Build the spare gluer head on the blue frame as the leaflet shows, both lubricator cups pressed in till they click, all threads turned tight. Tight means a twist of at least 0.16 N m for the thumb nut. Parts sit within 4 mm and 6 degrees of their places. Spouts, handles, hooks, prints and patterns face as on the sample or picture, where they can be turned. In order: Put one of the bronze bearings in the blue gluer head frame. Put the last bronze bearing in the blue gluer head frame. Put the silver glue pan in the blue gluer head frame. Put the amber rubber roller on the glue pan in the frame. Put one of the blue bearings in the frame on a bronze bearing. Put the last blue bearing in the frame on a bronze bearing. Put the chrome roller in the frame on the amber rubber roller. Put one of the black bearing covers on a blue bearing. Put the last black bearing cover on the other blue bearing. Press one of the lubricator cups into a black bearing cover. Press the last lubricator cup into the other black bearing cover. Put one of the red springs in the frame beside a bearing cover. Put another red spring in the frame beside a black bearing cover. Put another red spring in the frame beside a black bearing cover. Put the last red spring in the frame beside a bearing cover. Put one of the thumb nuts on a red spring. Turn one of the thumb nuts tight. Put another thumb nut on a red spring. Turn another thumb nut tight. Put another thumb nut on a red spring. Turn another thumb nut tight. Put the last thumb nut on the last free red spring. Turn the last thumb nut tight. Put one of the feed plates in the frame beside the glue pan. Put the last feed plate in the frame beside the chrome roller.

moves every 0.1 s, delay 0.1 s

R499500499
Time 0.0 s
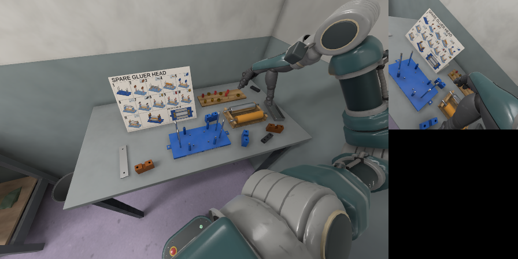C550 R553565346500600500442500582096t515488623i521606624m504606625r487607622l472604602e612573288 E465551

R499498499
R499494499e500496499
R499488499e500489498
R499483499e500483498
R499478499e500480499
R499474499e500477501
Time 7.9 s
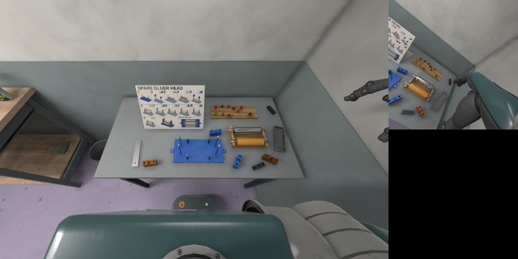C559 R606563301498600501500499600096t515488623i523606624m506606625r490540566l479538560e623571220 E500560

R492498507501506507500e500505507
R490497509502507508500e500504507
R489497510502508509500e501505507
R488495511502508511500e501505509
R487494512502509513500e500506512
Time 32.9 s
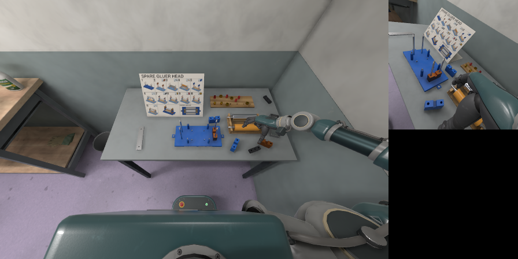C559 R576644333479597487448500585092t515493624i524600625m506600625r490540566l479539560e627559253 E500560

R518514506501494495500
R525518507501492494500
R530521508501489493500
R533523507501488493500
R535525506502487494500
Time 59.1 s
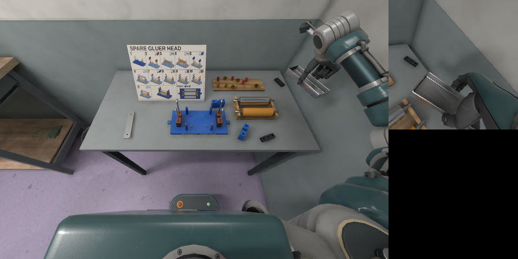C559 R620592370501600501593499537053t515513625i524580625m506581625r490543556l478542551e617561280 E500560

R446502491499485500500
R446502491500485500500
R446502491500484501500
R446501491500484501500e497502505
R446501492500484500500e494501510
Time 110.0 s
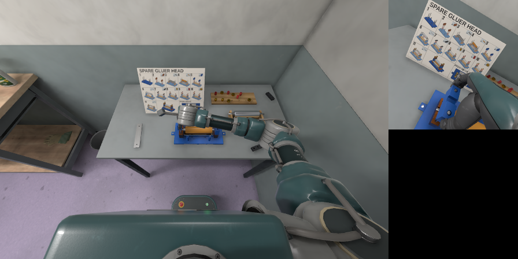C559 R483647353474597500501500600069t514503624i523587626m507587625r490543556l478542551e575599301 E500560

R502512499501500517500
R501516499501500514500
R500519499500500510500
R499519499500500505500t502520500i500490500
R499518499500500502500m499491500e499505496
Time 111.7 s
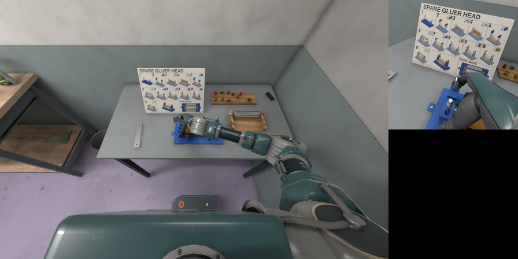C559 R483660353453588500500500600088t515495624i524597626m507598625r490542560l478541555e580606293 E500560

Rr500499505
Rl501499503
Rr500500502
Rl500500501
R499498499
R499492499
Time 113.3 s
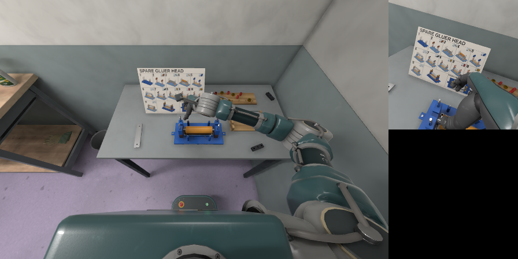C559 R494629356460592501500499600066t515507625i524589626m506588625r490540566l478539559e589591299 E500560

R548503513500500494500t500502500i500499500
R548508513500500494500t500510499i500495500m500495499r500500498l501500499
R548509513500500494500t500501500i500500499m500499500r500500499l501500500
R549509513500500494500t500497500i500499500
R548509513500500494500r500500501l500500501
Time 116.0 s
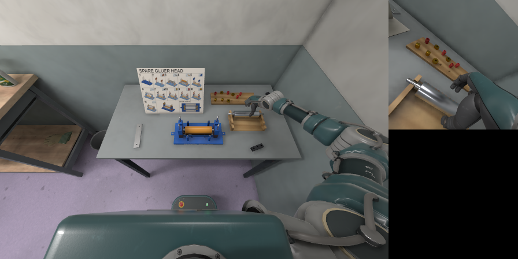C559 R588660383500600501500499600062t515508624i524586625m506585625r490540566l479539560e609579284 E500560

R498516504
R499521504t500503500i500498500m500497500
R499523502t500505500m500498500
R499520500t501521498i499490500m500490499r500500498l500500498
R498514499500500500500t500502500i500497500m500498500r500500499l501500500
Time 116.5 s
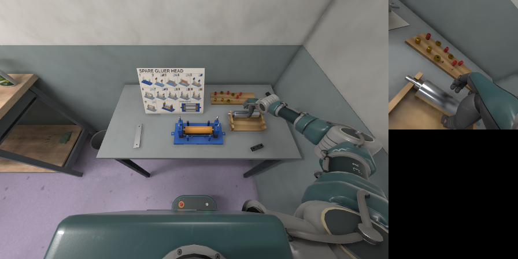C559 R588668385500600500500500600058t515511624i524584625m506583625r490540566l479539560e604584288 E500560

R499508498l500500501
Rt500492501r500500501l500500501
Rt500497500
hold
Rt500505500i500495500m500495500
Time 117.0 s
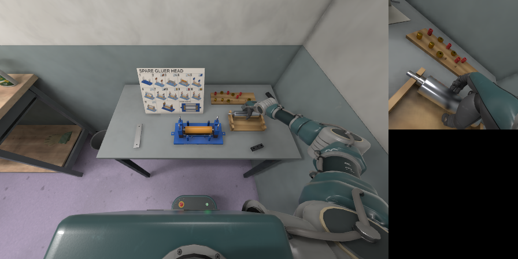C559 R588673386500600500500500600054t515512625i523581625m506581625r490540566l479539560e602586289 E500560

Rt500505500
Rt500505500i500495500m500495500
Rt500505500i500495500m500495500
Ri500495500m500499500
Rt500499500i500499500m500499500
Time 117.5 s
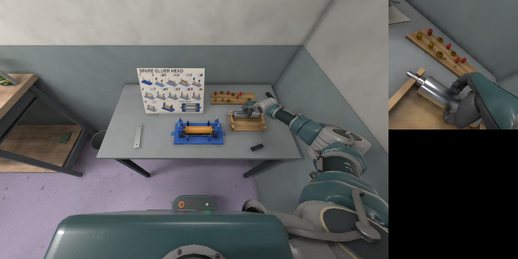C559 R588673386500600500500500600042t515518625i524575626m506576626r490540566l479539560e602586288 E500560

Rt501518496i499491498m500491497r500500499l500500499
Rt503535489i498482496m499482494r500500497l501500497
Rt505547480i498475493m499476491
Rt505545480m499477491r500500497l501501497
Rt505546479i497474492m499475490r500500497
Ri497474492r500500497l500500498
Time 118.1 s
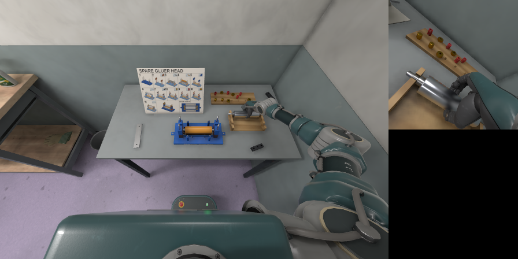C559 R588673385500600500500500600037t515521624i524574625m507574625r490540562l479540556e602586288 E500560

Rr500500497l500500498
hold
Rr500501497l500501498
hold
hold
R498498498r499501499l500501498
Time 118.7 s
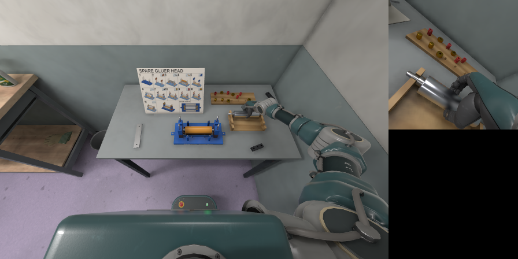C559 R588673386500600500500500600037t515521624i524574625m507574625r490541557l479541552e602586288 E500560

hold
hold
R498494498r500501499
R498488498
R498479498
R498468498
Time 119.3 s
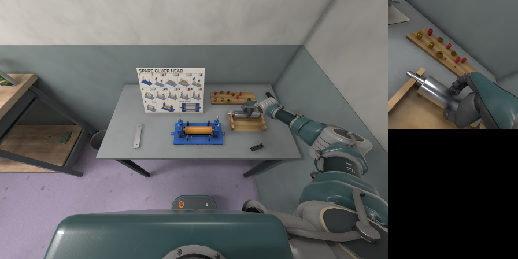C559 R587671385500600500500500600037t515522624i524574626m507574625r490542556l478541551e604585287 E500560

R496458498e513479496
R493449497
R486446495
R478448491
R469456487
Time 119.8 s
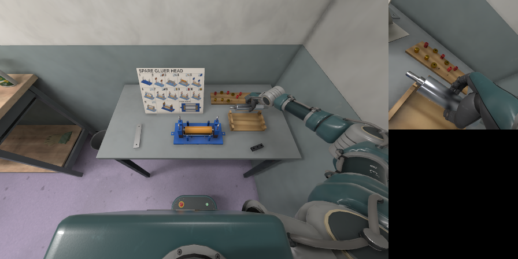C559 R585652384500600500500500600037t515521624i524574626m507574625r490542556l478541551e610576284 E500560

R462463484
R455473482
R452479481
R449484479e494500509
R449486479e492501511
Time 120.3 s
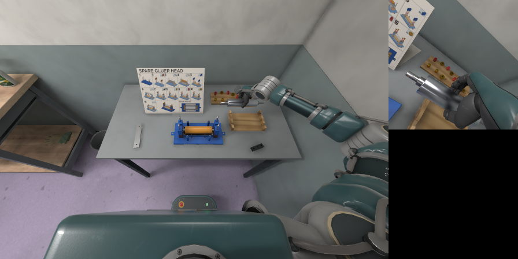C559 R566636376500600500500500600037t515521624i524574626m507574625r490542556l478541551e612573283 E500560

R449487479e490503513
R449488478e487506515
R449487479e485506517
R449487479t506546479r500501500e482506519
R450488479e478507521
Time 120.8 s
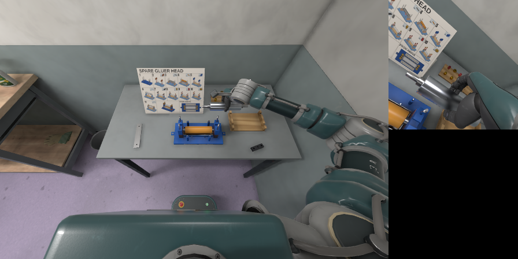C559 R540630365500600500500500600037t515521624i524574626m507574625r490542556l478541551e607575290 E500560

R449491479e475508522
R450498479e472511522
R453507480e471514519
R464521484e475517512
R476531489e481520504
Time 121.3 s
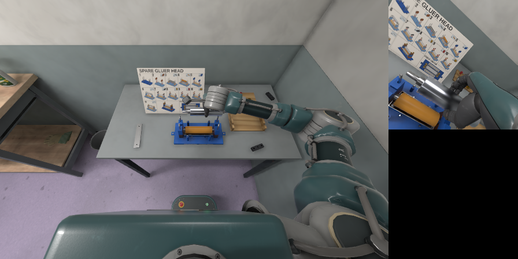C559 R515629354500600500500500600037t516521624i524574626m507574625r490543556l478541551e593580301 E500560

R488537493e488520498
R495533497e493516496
R499525499e496510496
R499517499e498507497
R499508499e499503498
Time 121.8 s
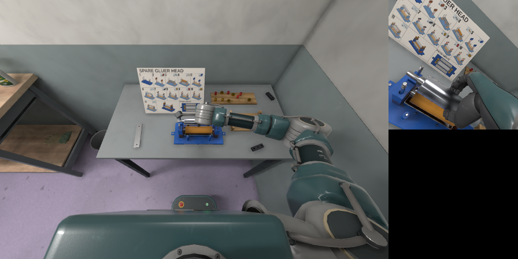C559 R508647352500600500500500600037t516521624i524574626m507574625r490543556l478541551e587589300 E500560

Re500500500
R499496499
hold
R499497499
R500500499
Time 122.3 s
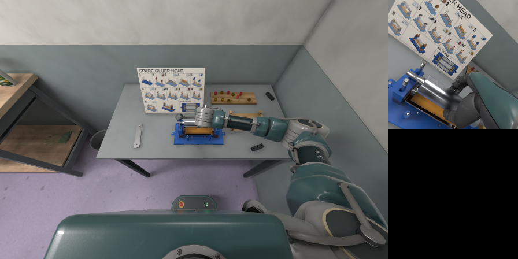C559 R508649352500600500500500600037t516521624i524574625m507574625r490543556l478541551e587590300 E500560

R500503499
R500505499
R499505499
R499505499
R499503499
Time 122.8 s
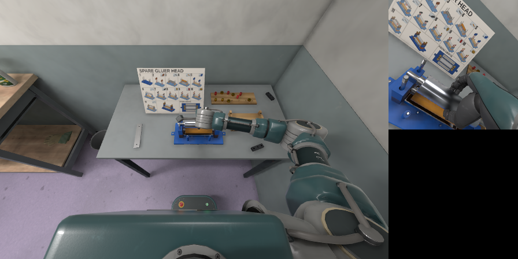C559 R509653352500600500500500600037t516521624i524574625m507574625r490543556l478541551e587592299 E500560

R499500499
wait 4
R499497499
R499498499
hold
hold
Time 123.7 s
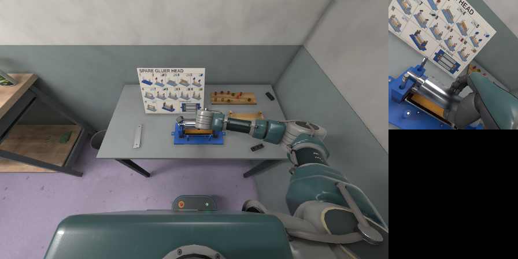C559 R509654352500600500500500600037t516521624i524574625m507574625r490543556l478541551e587592299 E500560

hold
R499498499
R499499499
R499502499
R499503499
R499503499
R499503499t503537487i498480495m499481494
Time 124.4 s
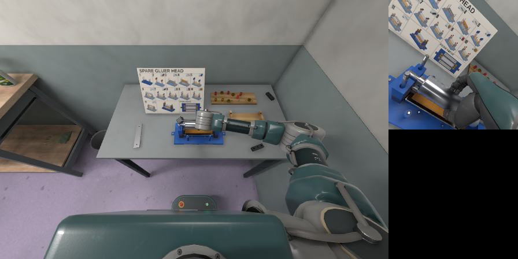C559 R509656352500600500500500600037t516521624i524573625m507574625r490543556l478541551e586593298 E500560

Rt501513498i499493499m499493499
Rt500499500i500501500m500501500
Rt500499500i500501500
Rt500499500i500502500m500502500
Rt500499500i500502500m500502500
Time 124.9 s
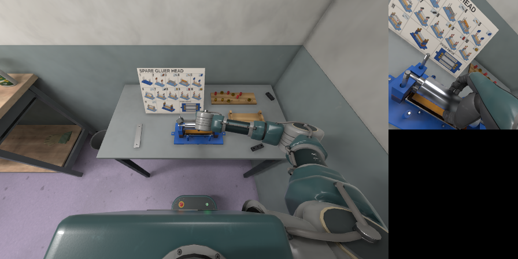C559 R509657352500600500500500600042t516518625i524575626m507575626r490543556l478541551e586594298 E500560

Rt500495499i500505499m500505499r500499501l500499501
R500501499t500490499i500510499m500510499r500500503l501497503
Rt500493500i500507500m500507500r500499504l501498505
Ri500502500m499502500
Rt499500500r500497504l500500502
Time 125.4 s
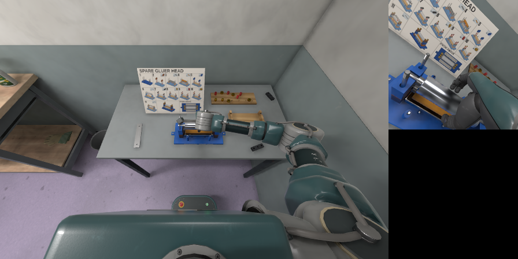C559 R509657352500600500500500600060t516510624i524585625m507585625r490542560l479539555e586594299 E500560

Rm500498500r500498504l500500504
Rm500499500r500498503
Rr500500502
Rr500500502
R499498499
R499491499r500501501
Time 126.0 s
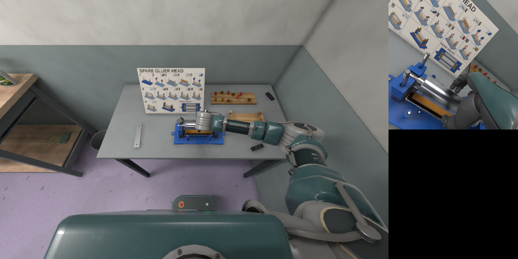C559 R509657352500600500500500600058t515510624i524584625m506583625r490540565l479539559e586594299 E500560

R499483499
R499472499e504486506
R499464499t500498500i500502500m500503500e505482508
R501459499500502500500t500492500i500508500m500508500
R505459497500505500500t500487500i500513500m500513500
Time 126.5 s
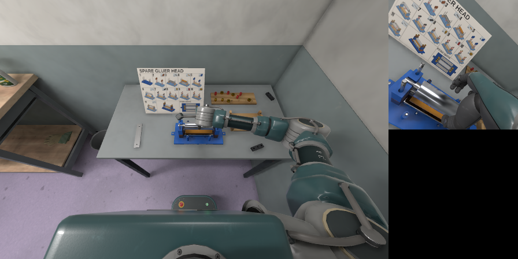C559 R509647352500600500500500600059t515510624i524584625m506584625r490540566l479539559e588589301 E500560

R516463494500510500500t500486500i499513500m500514500
R527472490500514499500i499508500
R538488487500517499500i500504500e522492486
R544503485499518500500e526496479
R546514485499517500500e527499475
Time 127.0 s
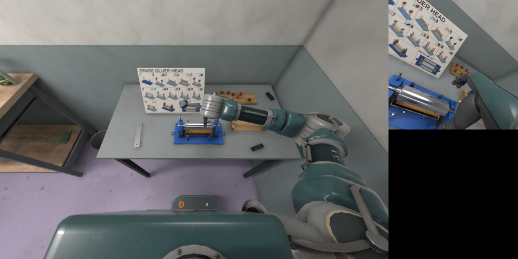C559 R520631349500600501519499598092t515494624i524600625m506600625r490540566l479539559e595583299 E500560

R545518485500517500500e525501473
R544520485500517499500e523500473
R544520485500517499500e521499473
R545521485500517499500e520498473
R545521485500517500500e519497473
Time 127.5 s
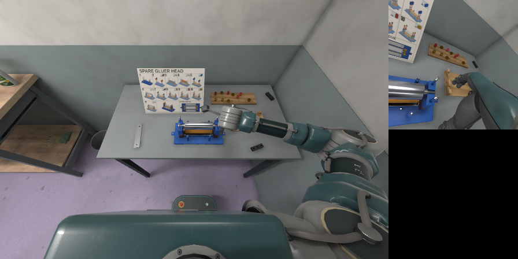C559 R544640342500600500548500588092t515493624i524601625m506600625r490540566l479539559e607583285 E500560

R545520486500517500500e517495475
R544520486500517500500e516494476
R544520485500517499500e514494477
R544521485500517499500e513493478
R544521485500517500500e511493480
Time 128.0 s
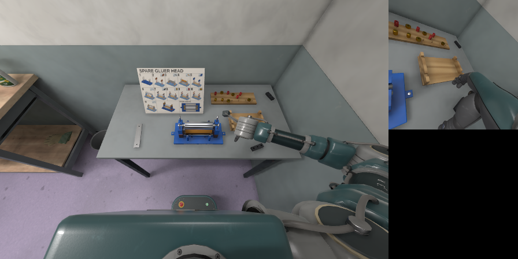C559 R568651335500600500573500569092t515493624i524601625m506600625r490540566l479539559e616581272 E500560

R543523486500517500500e509494483
R540526487500517500500
R535529488500516499500
R524526491500512499500
R513520495500508500500
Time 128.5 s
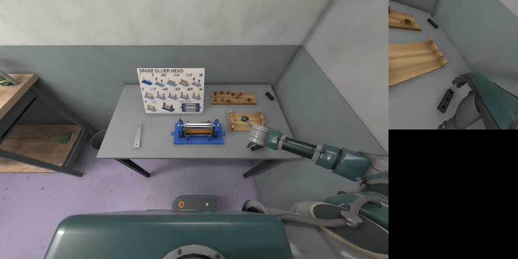C559 R589664329500600500590500544092t515493624i524601625m506600625r490540566l479539559e619579265 E500560

R504511498
hold
hold
hold
R502504500500501499500
R505509502t500504500i500497500m500497500
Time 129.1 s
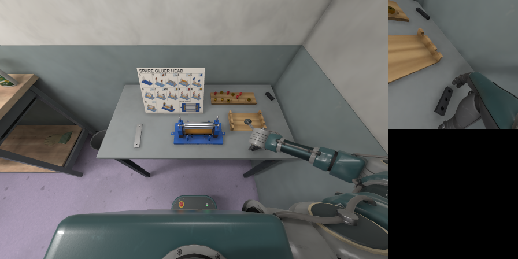C559 R593670328500600500593500537092t515493624i524601625m506600625r490540566l479539559e618582265 E500560

R506516502500501500500t500505501i500497501m500498500
R505519502501501500500t501516502i499492501m500492500r500500498l500500499
R503516501t500502500i500499500m500499500r499500500l500500501
R501509500t500513500i500494500m500493500r500500499l500500499
R499503499t500494499i500502499m500501500r500500501l501500501
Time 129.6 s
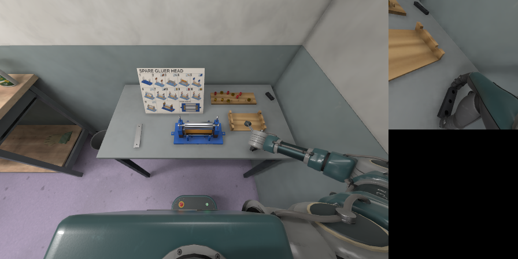C559 R596678329500600501594500535076t515504626i523594626m506595625r490540565l478539559e616585266 E500560

Rt500493499
R499500499t500491499m500503500
Rt500502499i500495500m500495500
Rt500504500m500495500
Rt500505500i500495500m500495500
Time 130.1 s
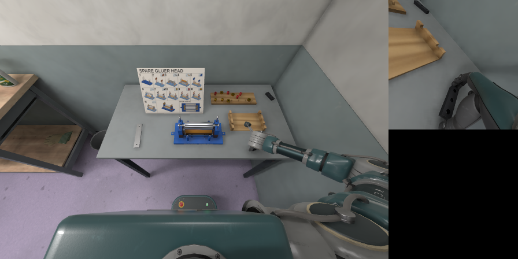C559 R596679329500600501594500535077t515500624i523593625m506593625r490540566l479539560e616586266 E500560

Rt500505500i500495500m500495500
Ri500495500m500495500
Rt500506501i500497501m500497500
Rt501521500i500491500m500492499r500500498l500500498
Rt502535496i499484499m500485497r500500497l500500497
Rt502538494i499482499m500483497r500500497
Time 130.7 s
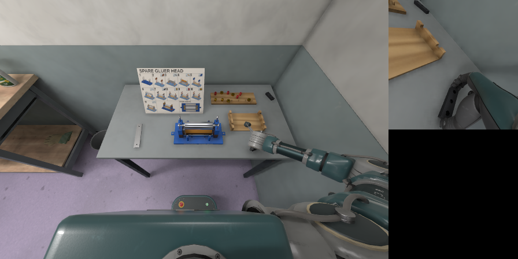C559 R596679329500600501594500535069t515504625i524589625m506589625r490540565l479539559e616586266 E500560

Rt502538494i499481499m499482497r500500497l501500497
Rr500500497
Rr500500497l501501498
Rr500500497l500500498
R499496499
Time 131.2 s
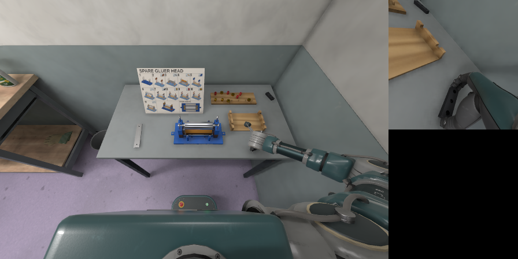C559 R596679329500600501594500535068t515505625i524588625m506589625r490540560l479540555e616585266 E500560

R499490499r500501497l500500498
R499478500500497500500
R499464499500493500500
R498452499500490500500r499501499l500501499e514470490
R495446500500489500500
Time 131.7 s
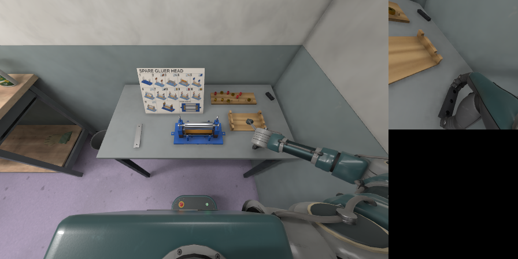C559 R596668329500600501591500541068t515505625i524588625m506589625r490541557l479540552e619581263 E500560

R488447502500488500500
R480450503500487500500r500502499l500501499
R470456506500487500500
R462464507500487500500
R454473509500487500500
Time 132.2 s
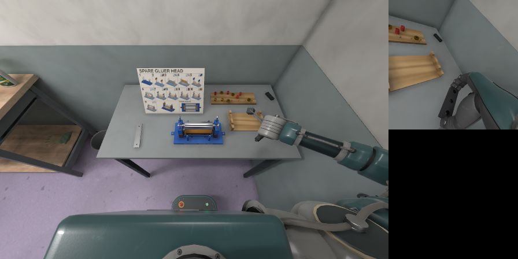C559 R586643331500600501580500561068t515505625i524588625m506589625r490543556l478541551e624569260 E500560

R449481510500488500500e488512527
R446487511500488500500
R446490511500487500500
R446491510500487500500
R446491510500488500500
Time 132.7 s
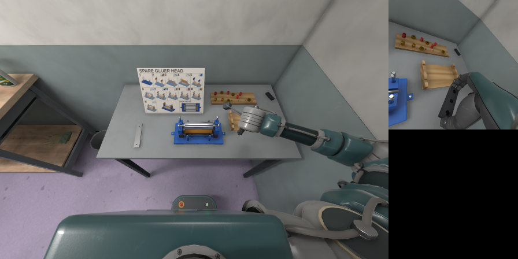C559 R560634336500600501563500577068t515505625i524588625m506589625r490543556l478541551e617576273 E500560

R446491510500488500500e473512535
R446490511500487500500e471509534
R446490511500487500500e469508533
R445491510500487500500e467508531
R446491510500487500500e466506530
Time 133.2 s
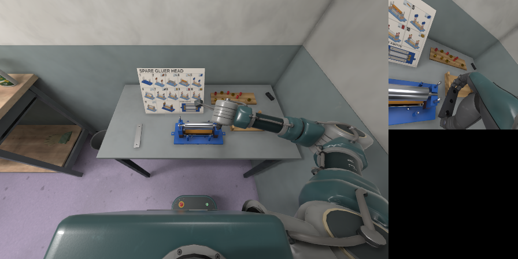C559 R533630342500600500544500590068t515505625i524588625m506589625r490543556l478541551e602583291 E500560

R446491510500487501500e465503528
R446491510501488501500e464501526
R446491511501488500500
R446493510500487500500
R446497510500487500500
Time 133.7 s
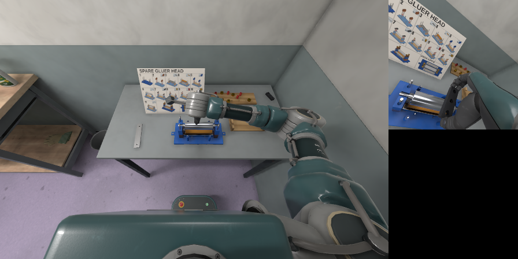C559 R502626348501600500520500598068t515505625i524588625m506589625r490543556l478541551e578585308 E500560

R450507509501487500500e465502514
R456520508501488500500e471505509
R469526506500490501500
R483526503500493501500
R494519501501496501500t503537494i498480499m500482497
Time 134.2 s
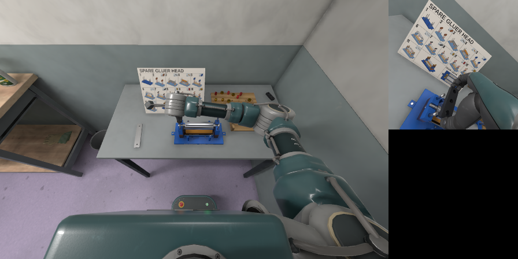C559 R484633352501600500502500600068t515505625i524588625m506589625r490543556l478541551e566587312 E500560

R498509499
R499501499500499500500
hold
hold
R499502498
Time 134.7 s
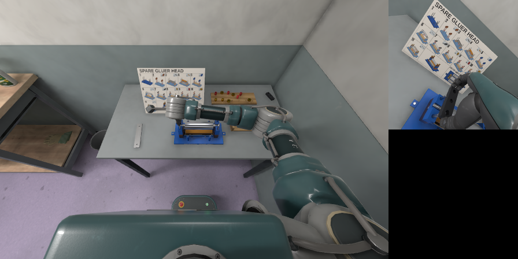C559 R483637352500600500499500600068t516505625i523589625m506589625r490543556l478541551e565589311 E500560

R499504497500499500500
R499506498
R499507499
R499507499
R499506498
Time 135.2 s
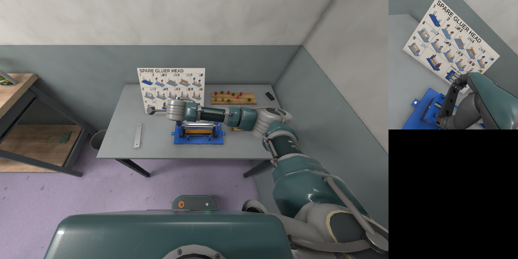C559 R483640352500600500498500600068t516505625i523589625m506589625r490543556l478541551e565590311 E500560

hold
R499501499
hold
hold
R499504499t501537494
R499510499
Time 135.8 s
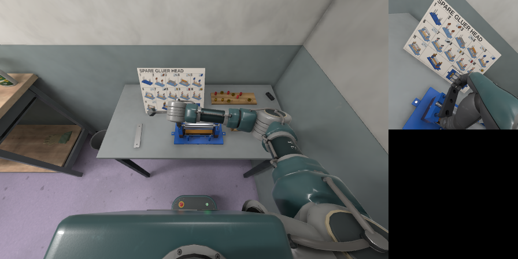C559 R483642352500600500498500600068t516505625i523589625m506589625r490543556l478541551e565591310 E500560

R498518499
R497522499e497507497
R498522499e497506497
R498517499
R498510498
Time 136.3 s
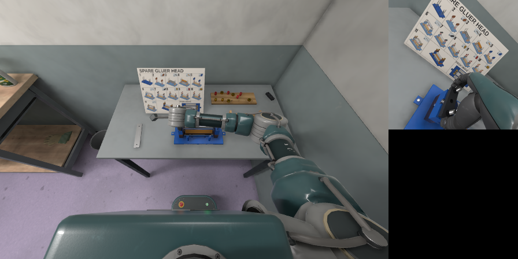C559 R482651352500600500498500600068t515505625i523589625m506589625r490543556l478541551e564594309 E500560

R498505498t501528497i499485500m500486499
R498502499t500510500i500495500m500495500
Rt500499500i500501500m500501500
Rt501499500i500501500m500501500
Rt501499500i500502500m500502500
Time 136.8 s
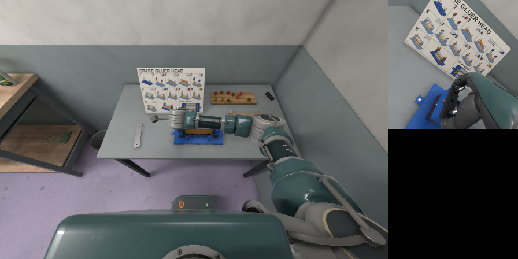C559 R482653352500600500498500600072t514503625i523590625m506590625r490543556l478541551e563596308 E500560

Rt501499500i500502500m500502500
Rt500495500i500505500m500506500r500499501l500499501
Rt500493500i501506500m500507500r500499502l501497503
Rr500498506l500499504
Rr500499504l501499503
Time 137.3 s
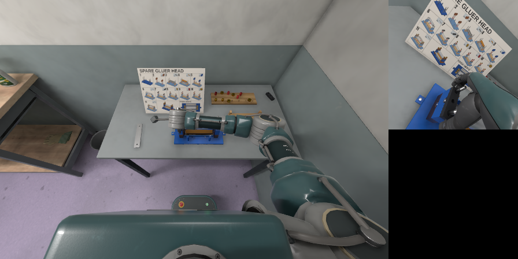C559 R482653352500600500498500600085t514497625i523597625m506597625r490542558l478539553e564596308 E500560

Ri500501500r500499506l501500505
Rr500499505
Rr500499503
Rr500500502l500500502
hold
R499498499
R499492499
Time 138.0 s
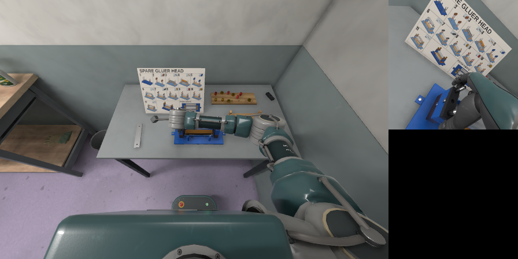C559 R482653352500600500498500600088t514495625i524598625m506598625r490540566l479539559e564596308 E500560

R499484499
R500473499
R502465499t501498500i500502500m500502500e505484508
R510463500500499499500e513480507
R521467501500498498500
